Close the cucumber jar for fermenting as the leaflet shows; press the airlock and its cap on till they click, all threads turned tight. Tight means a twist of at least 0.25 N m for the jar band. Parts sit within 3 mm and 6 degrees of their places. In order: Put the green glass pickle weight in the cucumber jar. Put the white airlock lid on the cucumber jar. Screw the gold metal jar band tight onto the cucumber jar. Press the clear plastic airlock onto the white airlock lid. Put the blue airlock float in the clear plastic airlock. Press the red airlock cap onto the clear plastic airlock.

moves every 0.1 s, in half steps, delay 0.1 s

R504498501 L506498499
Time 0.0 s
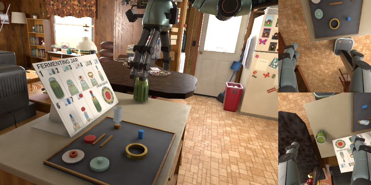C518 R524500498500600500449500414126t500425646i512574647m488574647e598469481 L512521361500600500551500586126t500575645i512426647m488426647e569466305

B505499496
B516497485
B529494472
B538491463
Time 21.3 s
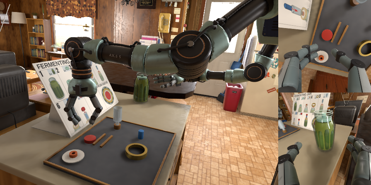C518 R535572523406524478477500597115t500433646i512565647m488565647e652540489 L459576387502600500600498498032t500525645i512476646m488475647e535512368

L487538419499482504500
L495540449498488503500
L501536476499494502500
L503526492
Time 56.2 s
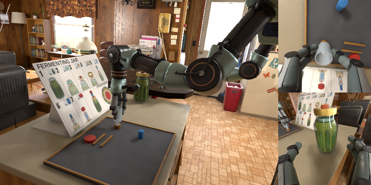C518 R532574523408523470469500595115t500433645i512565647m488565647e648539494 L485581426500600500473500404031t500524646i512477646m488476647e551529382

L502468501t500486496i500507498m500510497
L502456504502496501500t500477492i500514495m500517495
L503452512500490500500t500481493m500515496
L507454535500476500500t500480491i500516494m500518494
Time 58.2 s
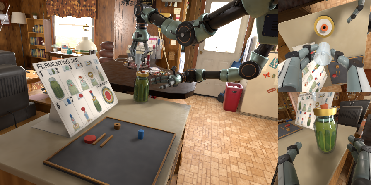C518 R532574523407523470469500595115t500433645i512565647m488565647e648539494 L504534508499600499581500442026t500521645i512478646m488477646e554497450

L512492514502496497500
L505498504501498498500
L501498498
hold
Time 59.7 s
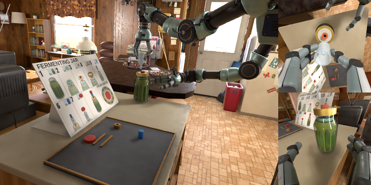C518 R532574523408523470469500595115t500433645i512565647m488565647e648539494 L507534512498600501582502443026t500521645i512478646m488477646e556496452

L517512517
L509518504502500501500i500523491
L502518497
L501514496
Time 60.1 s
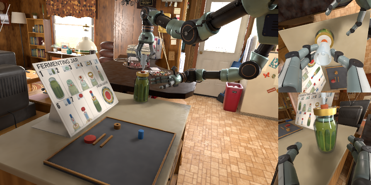C518 R532574523407523470469500595115t500433645i512565647m488565647e648539494 L510538516497600502582504443026t500521645i512478646m488477646e559497453

L501512496
L502512497
hold
hold
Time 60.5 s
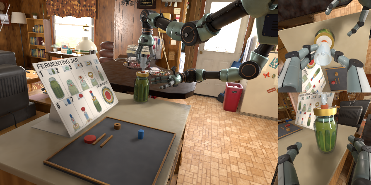C518 R532574523407523470469500595115t500433645i512565647m488565647e648539494 L510541516497600502582504443026t500521645i512478646m488477646e559498453

hold
L502504497
L502510497
L502514497
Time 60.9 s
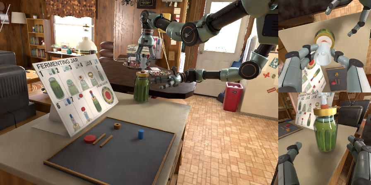C518 R532574523407523470469500595115t500433645i512565647m488565647e648539494 L510541516497600502582504443026t500521645i512478646m488477646e559498452

L501520496
L501526496
L501530496t500474488
L501530496t500473487i500522492
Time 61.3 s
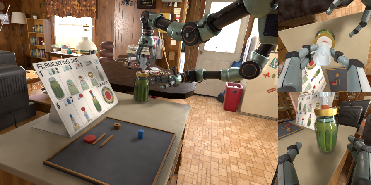C518 R533574522407523470469500595115t500433645i512565647m488565647e648539494 L510542516495600503582505443026t500520644i512478646m488477646e559498452

L501526496497500498500
L501518496
L501508496
L501500496
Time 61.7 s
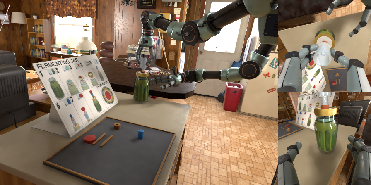C518 R532574523407523470469500595115t500433645i512565647m488565647e647539494 L510542516496600502582505443026t500520644i512478646m488477646e559498453

L502492494
L502492494
hold
L502492494
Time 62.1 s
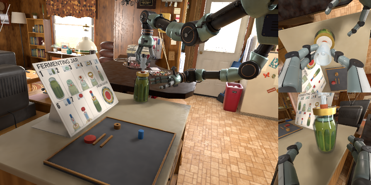C518 R532574523408523470469500595115t500433645i512565647m488565647e648539494 L510542516497600501582503443026t500521644i512478646m488477646e559498453

hold
Lt500479491i500516495m500518494
L502496497t500492498i500506499m500506499
L502498497t500501500i500499500m500499500
Lt500502500i500498500m500498500
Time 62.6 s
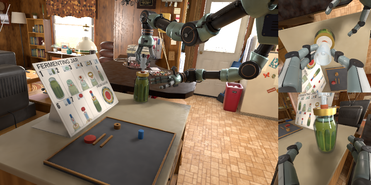C518 R532574523407523470469500595115t500433645i512565647m488565647e648539494 L510541516496600501582504443028t500521645i512477646m488476647e559498453

Lt500503500i500497500m500497500
L501500496t500504500i500497500m500497500
Lt500508500i500493500m500494500
Lm500496500
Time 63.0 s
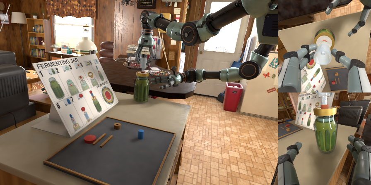C518 R532574523407523470469500595115t500433645i512565647m488565647e648539494 L510542516497600501582504443035t500525645i512473647m488473647e559498453

Li500497500
Lt500502500
hold
L502492497
L502478497
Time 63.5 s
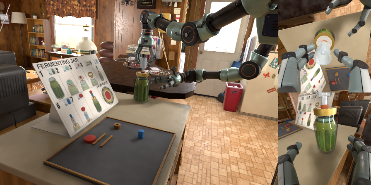C518 R532574523407523470469500595115t500433645i512565647m488565647e648539494 L510542516497600501582504443045t500531645i512469647m488470647e559498453

L502462497
L502448497
L496446492
L487452483
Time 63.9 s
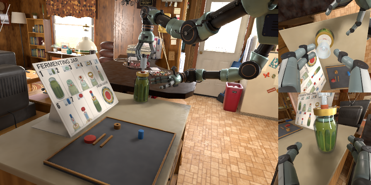C518 R532574523407523470469500595115t500433645i512565647m488565647e648539494 L510535516497600501582504443045t500531645i512469647m488469647e559496453

L470472463500498503500t500496501i500505500m500506500
L452498440499496504500
L445526420500494503500t500495500i500505500
L449544411502492501500t500496499m500503499
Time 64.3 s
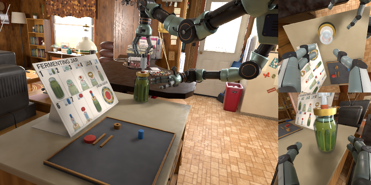C518 R532574523407523470469500595115t500433645i512565647m488565647e648539494 L503529509495600501583505444039t500529646i512472647m488473647e555497451

L458554405503492502500t500490497i500507498m500508498
L470560402503490502500t500499500i500501500m500501500
L483564401503490500500m500499501
L495564402503490500500i500498501
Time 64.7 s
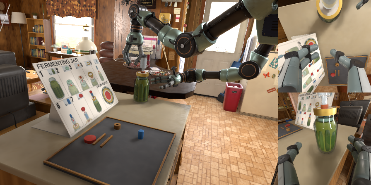C518 R532574523408523470469500595115t500433645i512565647m488565647e648539494 L493540489493600503586508450026t500522644i512477646m488479646e553511438

L504562404503492500500m500498500
L511562404504494498500
L516560400504496498500
L523556398
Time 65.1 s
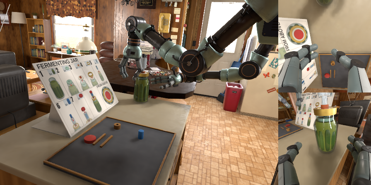C518 R532574523408523470469500595115t500433645i512565647m488565647e648539494 L493554468494600506589508456032t500525645i512475647m488476647e555526419

L527550398501498498500
L530548398500500497500
L534546396498504496500
L534538399497508498500
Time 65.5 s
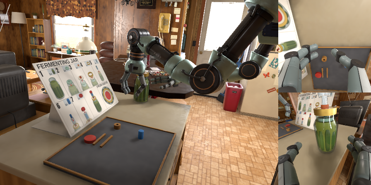C518 R532574523408523470469500595115t500433645i512565647m488565647e648539494 L498566446495600507590508457032t500525645i512475647m488476646e560534395

L536536397497510498500
L538534394495514496500
L532530402494516495500
L525530415494514495500
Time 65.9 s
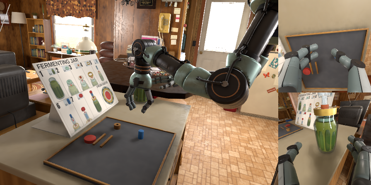C518 R532574523408523470469500595115t500433645i512565647m488565647e648539494 L507576421497600504585504448033t500525645i512475647m488476646e564530361

L519532437494510495500
L512532464497508498500
L505526486
L504518495
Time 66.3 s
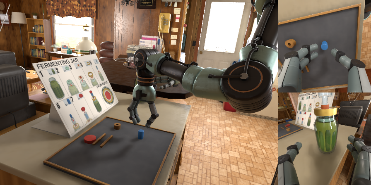C518 R532574522408524470469500595115t500433645i512565647m488565647e648539494 L509582409500600501581501442033t500525645i512475647m488476646e565527352

L503508500
L502502501
hold
hold
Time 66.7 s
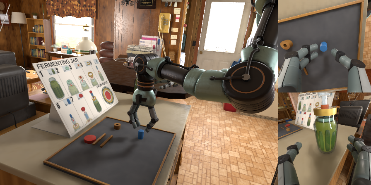C518 R532574523408524470469500595115t500433645i512565647m488565647e648539494 L509585409500600501581500442033t500525645i512475647m488476646e566527353

hold
hold
hold
L503496502
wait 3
L502508501497500500500
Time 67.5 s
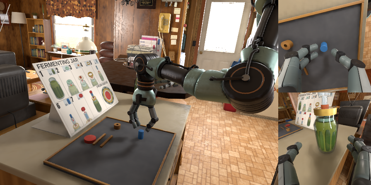C518 R532574523408523470469500595115t500433645i512565647m488565647e648539494 L509585409500600501581500442033t500525645i512475647m488476646e566528353

L503518500
L504522501
L503518500t500496500i500504500m500504500
L503512500t500495500i500505500
